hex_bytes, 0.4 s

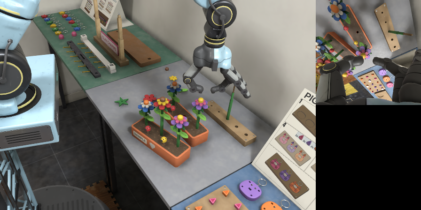R 172 588 805, 0 100 1, 100 0 -1, 23, tips 0 -24 158, 30 125 157, 0 22 160, -30 124 157. Camera 794, 1 63 78, 100 -2 0

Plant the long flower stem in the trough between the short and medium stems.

A48B937FA78A7DDA2FD9B800800800800800800800800800800800800
